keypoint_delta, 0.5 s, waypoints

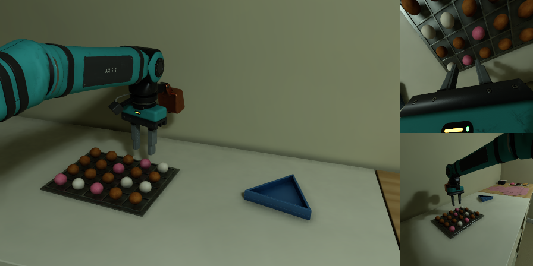R -125 486 939, 0 100 0, -85 0 52, 40. Camera 558, 2 42 91, 100 -5 0

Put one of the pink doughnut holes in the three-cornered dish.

R500513505503500501502501500
